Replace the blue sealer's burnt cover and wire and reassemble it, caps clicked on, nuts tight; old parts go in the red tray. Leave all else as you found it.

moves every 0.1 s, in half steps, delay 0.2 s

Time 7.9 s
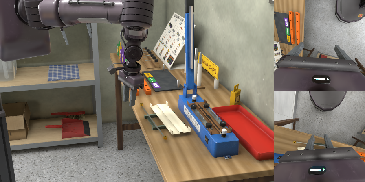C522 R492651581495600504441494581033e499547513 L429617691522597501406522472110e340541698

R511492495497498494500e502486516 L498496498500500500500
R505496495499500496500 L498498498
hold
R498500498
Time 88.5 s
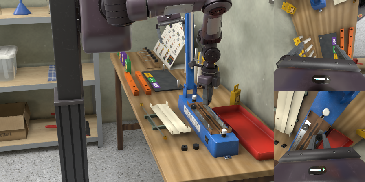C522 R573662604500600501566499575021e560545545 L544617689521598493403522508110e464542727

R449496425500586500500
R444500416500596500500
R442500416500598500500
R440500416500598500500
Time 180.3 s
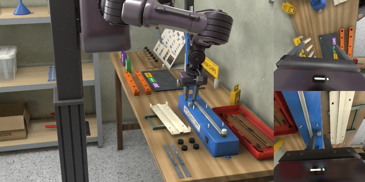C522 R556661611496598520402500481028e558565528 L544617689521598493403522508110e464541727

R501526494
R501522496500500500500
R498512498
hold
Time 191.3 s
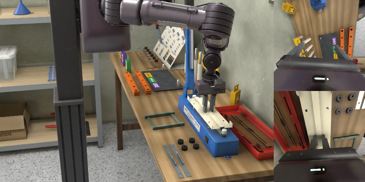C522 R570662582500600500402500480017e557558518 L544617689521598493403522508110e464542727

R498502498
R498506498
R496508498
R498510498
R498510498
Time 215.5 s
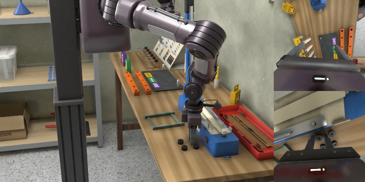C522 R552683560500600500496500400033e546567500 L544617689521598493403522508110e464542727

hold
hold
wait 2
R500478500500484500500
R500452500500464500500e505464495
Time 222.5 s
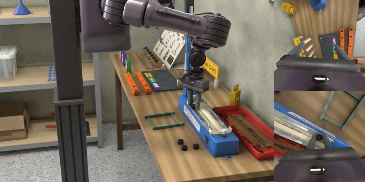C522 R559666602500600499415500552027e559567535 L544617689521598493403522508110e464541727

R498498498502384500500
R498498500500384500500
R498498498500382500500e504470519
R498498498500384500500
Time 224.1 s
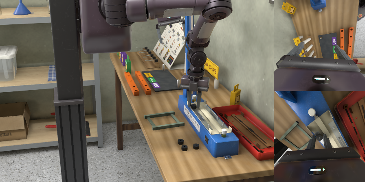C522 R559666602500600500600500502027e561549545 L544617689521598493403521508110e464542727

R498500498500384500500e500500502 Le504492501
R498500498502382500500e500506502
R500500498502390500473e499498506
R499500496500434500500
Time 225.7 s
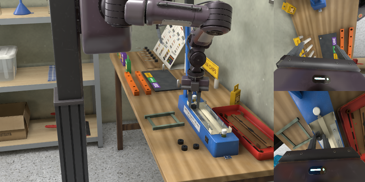C522 R559666602500600500587500452021e560562537 L544617689521598493403522508110e464542727

R498498500500618500500
R500498498500618500500
R500498498500616500500e493526491
R500498498500616498500e496512498
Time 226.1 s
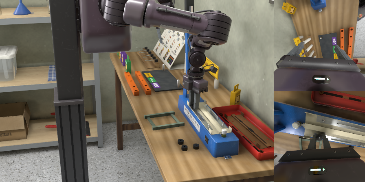C522 R559667602500600500517500401021e558569534 L544617689521598493403522508110e464542727

R500498498500618498500e500502502
R500498498500618500500e501498504
R500498498500618500500e501498504
R498498498500616500500e501496504
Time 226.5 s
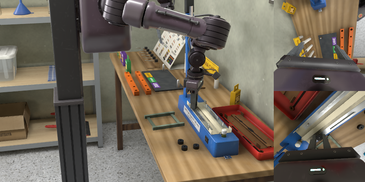C522 R559667602500600500433500426021e558570533 L544617689521598493403522507110e464542727

R498498498500616500500e500502502
R498498498500618500500e500502502
R498496498500618500500e500502502
R498496498500616500500e501496504
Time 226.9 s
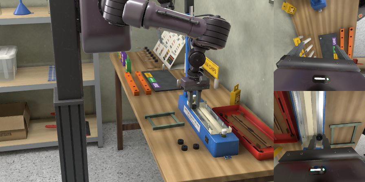C522 R559667602500600500400500495021e558570533 L544617689521598493403522508110e464541727

R498496498500616500500e500502502
R498496498500618500500e500502502
R498496498500610500510e500502502
R498496498500566500506
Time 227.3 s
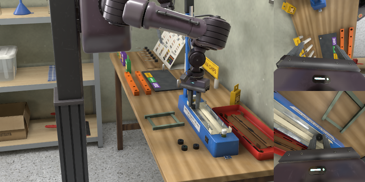C522 R559667602500600500434500575021e558571533 L544617689521598493403522508110e464542727

R498496498500522500500
hold
hold
hold
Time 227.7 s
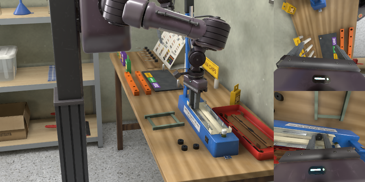C522 R559666602500600500459500591027e558571533 L544617689521598493403522508110e464541727

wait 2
R498500498500450500500e505484509
R498500498500400500500
R498498500500384500500
R498498498500384500500e508468515
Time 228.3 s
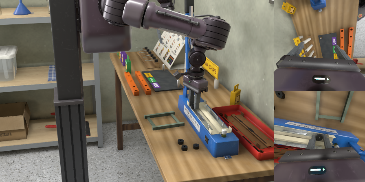C522 R559666602500600500428500570027e559568534 L544617689521598493403522508110e464541727

R498498498500384500500
R498498498500384500500
R498498498502382500500e504470515
R498498498502382500500
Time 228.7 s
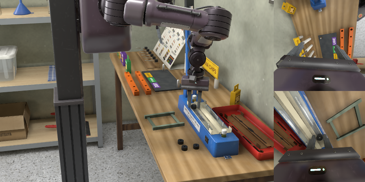C522 R559666602500600499401500488027e560562537 L544617689521598493403522507110e464542727

R498498498500384500500e503466521
R498500498500384500500
R500498498500384500500e500464528
R498498498500382500500
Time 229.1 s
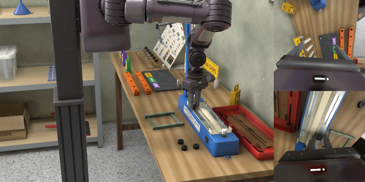C522 R559666602500600500439500421027e561554541 L544617689521598493403522508110e464541727

R498498498500382498500e500478514
R498498498502384500500e499494508
R498500498500384500500e499500506
R498500498500384500500e500506502
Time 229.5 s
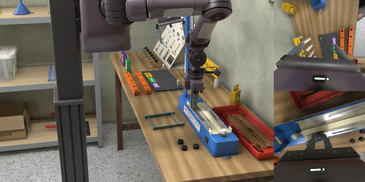C522 R559666602500600500524500403027e561549545 L544617689521598493403522508110e464541727

R498498498502384500500e500502498
R498498498502382500500e499500504
R498500498500382500500e499504504
R498498498500382500500e500506500 Le506498499
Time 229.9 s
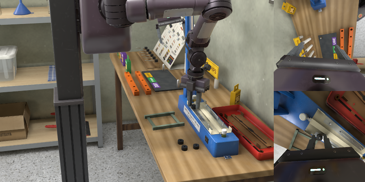C522 R559666602500600500591500458027e561549545 L544617689521598493403522508110e464541727

R498496498500384500500e499500504
R500498498502384500500e499500506
R498500498502384500500e500506502
R498498498500390500473e499500508
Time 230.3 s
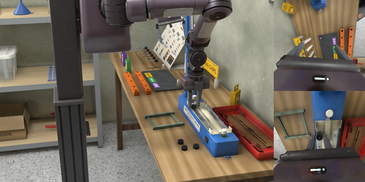C522 R559666602500600500589500545027e561549545 L544617689521598493403521508110e464542727

R499502496500432500500 Le506496499
hold
hold
R498500498500500500500
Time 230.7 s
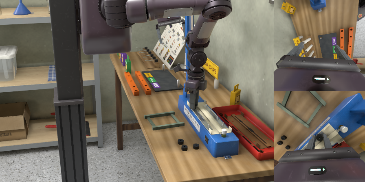C522 R559666602499600500545500589023e561547546 L544617689521598493403522508110e465541727

hold
R498500498500508500500
R498500498500550500500
R498500498500594500500
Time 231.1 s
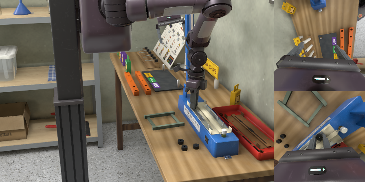C522 R559666602499600500545500589022e561548545 L544617689521598493403522508110e465542727

R498500500500614500500
R498500500500618500500
R498500500500618500500
R498500500500618500500
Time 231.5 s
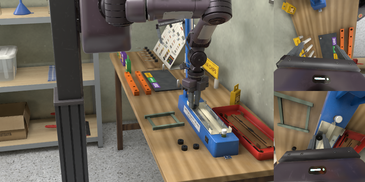C522 R559666602500600500592500539022e561555540 L544617689521598493403522508110e464542727

R498500498500616500500
R498500498500616500500
R498500498500618500500
R498500498500618500500
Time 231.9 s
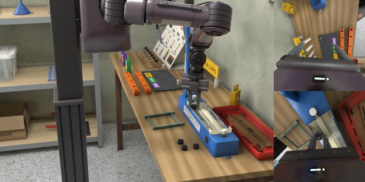C522 R559666602500600500588500452022e560563536 L544617689521598493403522508110e464542727

R498500498500618500500e495524495
R498500498500618500500
R498500498500618500500
R498500498500618500500e498510502
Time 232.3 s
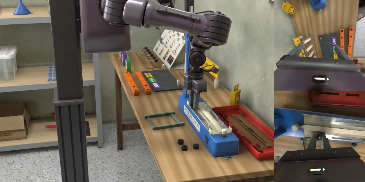C522 R559666602500600500517500401022e558569533 L544617689521598493403522508110e464542727

R498500498500616500500e503494508
R498500498500616500500e501496506
R498500498500618500500e499502504
R498500498500618500500e499504504
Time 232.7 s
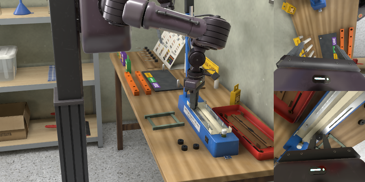C522 R559666602500600500433500425022e558570533 L544617689521598493403522508110e464541727

R498498498500616500500e501500506
R498498498500618500500e501498506
R498498498500618500500e501496504
R498498498500618500500e500502502
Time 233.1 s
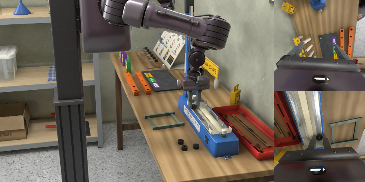C522 R559666602500600500400500506022e558570533 L544617689521598493403522508110e464542727

R498498498500616500500
R498498498500610500510
R498498498500568500505
hold
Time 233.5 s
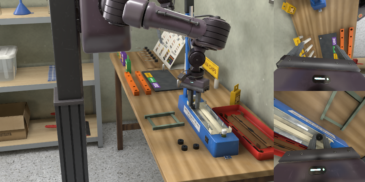C522 R559666602500600499442501581022e557574533 L544617689521598493403522508110e464542727

hold
R498500498500492500500
R498500498500450500500e505484507
R498498498500406500500
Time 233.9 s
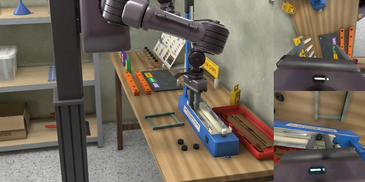C522 R559666602500600499458501591027e557574533 L544617689521598493403522508110e464542727

R498498498500386500500
R498500498500384500500e509472511
R498498500502384500500
R498498498500382500500e508466515
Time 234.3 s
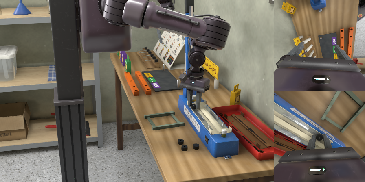C522 R559666602500600499409500543027e559568534 L544617689521598493403522508110e464541727

R498498498500382500500
R500498498500384500500
R498498498500384500500e505466521
R498498498500382500500
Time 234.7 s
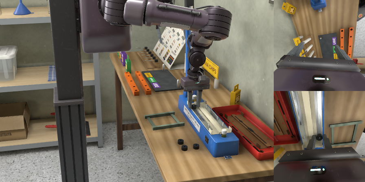C522 R559666602500600500416500446027e560562537 L544617689521598493403522508110e464541727

R498498498500382500500
R498500498502382500500
R498500498502382500500e501464522
R498498498500384500500
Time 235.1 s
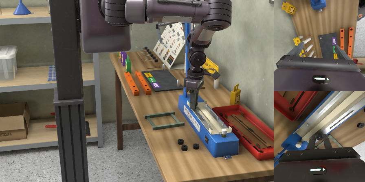C522 R559666602500600500479500402027e561554541 L544617689521598493403522508110e464542727

R498498498500384500500e500480514
R498498500500384500500e499494508
R500498498500384498500e500500502 Le506500499
R498498498502382500500e500506498
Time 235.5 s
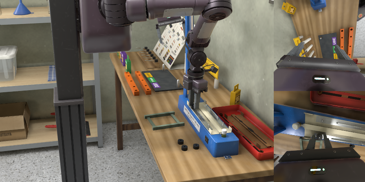C522 R559666602500600500564500423027e561549545 L544617689521598493403522508110e464542727

R498500498502382500500e500508500
R499502496500384500500e499506504
R500498498500384500500e499500506
R498498498500382500500e500504502
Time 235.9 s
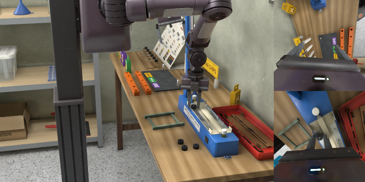C522 R559666602500600500600500502027e561549544 L544617689521598493403522508110e464542727

R498498498500382500500
R498498498500392500473
R498498500502434500500
R498498498502476500500
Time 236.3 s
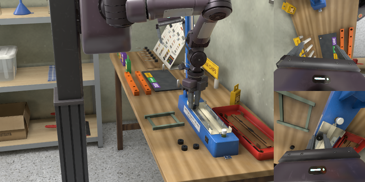C522 R559666602500600500562500579027e560546547 L544617689521598493403522507110e464542727

R499500496500496500500
hold
hold
hold
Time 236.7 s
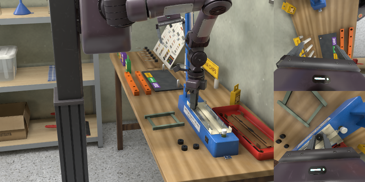C522 R559666602500600500545500589022e560546547 L544617689521598493403522508110e464542727

hold
R498500500500546500500e505538474
R498500498500594500500
R498500498500610500500
R498500498500610500500
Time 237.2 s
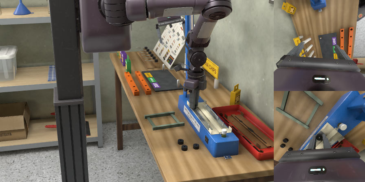C522 R559666602500600500573500569022e561551543 L544617689521598493403522508110e465540727

R498500498500610500500
R498500498500608500500
R498500498500608500500
R498500498500610500500
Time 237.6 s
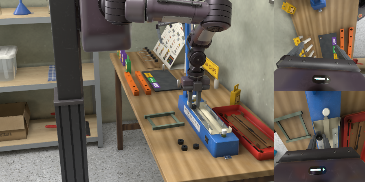C522 R559666602500600500600500492022e560559538 L544617689521598493403522507110e464541727

R498500498500610500500e497524490
R498498498500608500500
R498498498500610500500e497518494
R498498498500610500500
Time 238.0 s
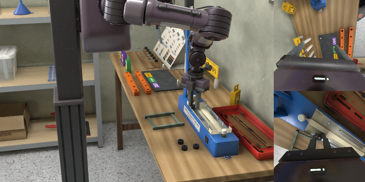C522 R559666602500600500552500415022e559565535 L544617689521598493403522508110e464542727

R498498498500608500500
R498498498500608500500
R498498498500610500500e496516499
R498498498500612500500e501496506
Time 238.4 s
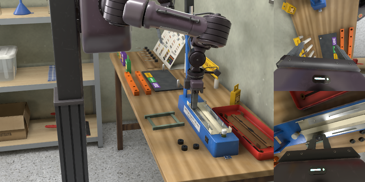C522 R559666602500600500472500404022e558571533 L544617689521598493403522508110e464542727

R498500498500610500500e501496504
R498500498500610500500e501496504
R498500498500612500500
R498498498500612500500e499504504
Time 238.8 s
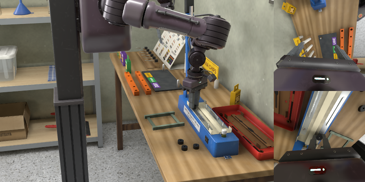C522 R559666602500600500415500447022e558570533 L544617689521598493403522508110e464542727

R498500498500612500500e501498504
R498498498500604500500e500502502
R498498498500564500500
R498498498500526500500
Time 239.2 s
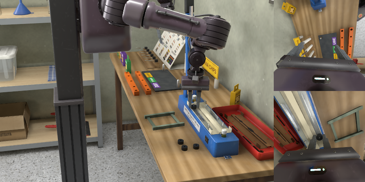C522 R559666602500600500403500525022e558571533 L544617689521598493403522508110e464542727

hold
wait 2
R498500498500502500510
hold
hold
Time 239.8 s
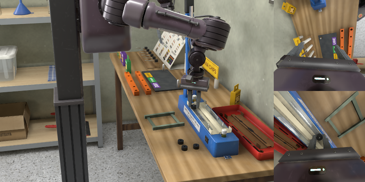C522 R559666602500600500406500535022e558571533 L544617689521598493403522508110e464542727

hold
hold
hold
R498478498500492500500e507472505
R497460494500482500500e512450502
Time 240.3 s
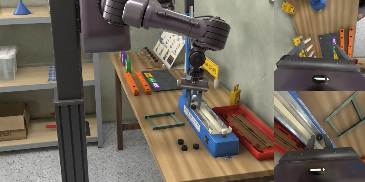C522 R559666602500600500407500536032e558571533 L544617689521598493403522508110e464542727

R489462474500466500500e507454481
R478474451500448500500e499466460
R469486427502430500500
R463494411500418502500
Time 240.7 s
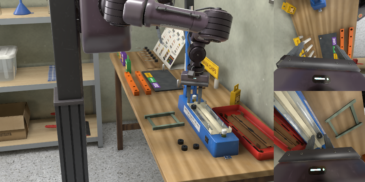C522 R557660598500600499401500516032e559562529 L544617689521598493403522507110e464542727

R462498404500414500500
R460500404500412500500
R462500406500412500500
R461504408500414502500
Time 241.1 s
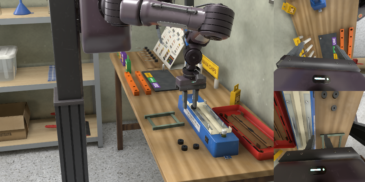C522 R549659579500600500410500455032e553557510 L544617689521598493403522508110e464542727

R466520421500418502500
R472540436500422500500
R485558462500426500500
R496568485500434500500e496540501
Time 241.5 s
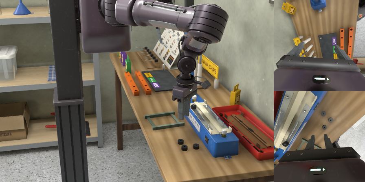C522 R542662561499600500455500411032e544557495 L544617689521598493403522508110e464542727

R498558498500456500500e497544506
R498540500500478498500
R498520500
R498504498500498500500
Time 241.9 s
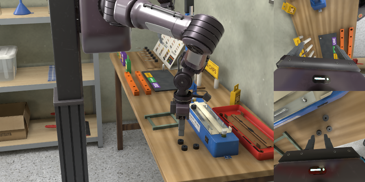C522 R541675557499600499494499400032e543564496 L544617689521598493403521508110e465541727

hold
R500498500
hold
hold
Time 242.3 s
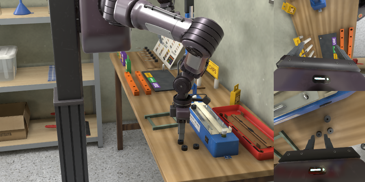C522 R541677557499600499497499400032e543564496 L544617689521598493403522508110e465541727

R498512502
R498526502502500498500
R498530500
R498526498
R498516500
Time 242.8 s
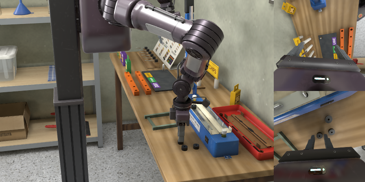C522 R541681558500600500497500400032e543567497 L544617689521598493403522508110e465541727

hold
hold
R496498498500500500468
hold
hold
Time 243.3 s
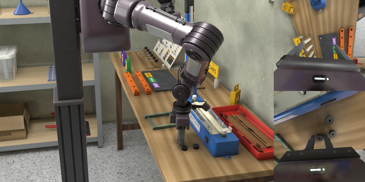C522 R540683558500600500497500400032e544568497 L544617689521598493403522508110e465541727

hold
hold
hold
hold
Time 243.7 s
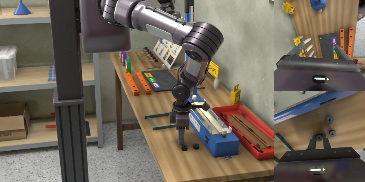C522 R540683558500600500497500400021e544568497 L544617689521598493403522508110e465541727

hold
R498482500500492500500
R498458500500478500500
R500434500500452500500
R500420502500426500500
R509418511500416500500e510446499
